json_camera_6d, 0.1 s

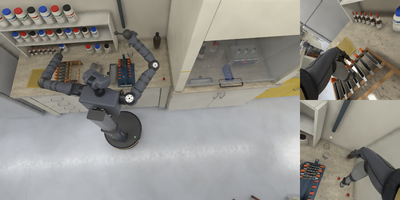R -168 -530 1499, 1 36 93, 18 -92 35, 96, tips 15 -12 123, 21 106 124, 4 106 125, -13 107 122, -28 104 102. L -970 -369 1794, 0 38 93, 99 14 -6, 27, tips 15 -17 125, 16 -75 126, 6 -43 74, -10 -40 66, -21 -39 60. Base. Camera 1690, -1 -36 -93
{"right": {"position": [-0.168, -0.530, 1.499], "rotation": [-0.984, -0.164, 0.069, 0.178, -0.920, 0.349], "gripper": 0.096, "thumb": [0.015, -0.012, 0.123], "index": [0.021, 0.106, 0.124], "middle": [0.004, 0.106, 0.125], "ring": [-0.013, 0.107, 0.122], "little": [-0.028, 0.104, 0.102]}, "left": {"position": [-0.970, -0.369, 1.794], "rotation": [0.157, -0.916, 0.370, 0.988, 0.144, -0.061], "gripper": 0.027, "thumb": [0.015, -0.017, 0.125], "index": [0.016, -0.075, 0.126], "middle": [0.006, -0.043, 0.074], "ring": [-0.010, -0.040, 0.066], "little": [-0.021, -0.039, 0.060]}, "base": [0.000, 0.000, 0.000]}

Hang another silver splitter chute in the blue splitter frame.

{"right": {"position": [-0.167, -0.530, 1.500], "rotation": [-0.984, -0.164, 0.070, 0.178, -0.920, 0.350], "gripper": 0.096, "thumb": [0.015, -0.012, 0.123], "index": [0.021, 0.106, 0.124], "middle": [0.004, 0.106, 0.125], "ring": [-0.013, 0.107, 0.122], "little": [-0.028, 0.104, 0.102]}, "left": {"position": [-1.009, -0.361, 1.795], "rotation": [-0.025, -0.932, 0.362, 1.000, -0.024, 0.005], "gripper": 0.027, "thumb": [0.015, -0.017, 0.125], "index": [0.016, -0.075, 0.125], "middle": [0.006, -0.043, 0.074], "ring": [-0.010, -0.040, 0.065], "little": [-0.021, -0.039, 0.059]}, "base": [0.000, 0.000, 0.000]}
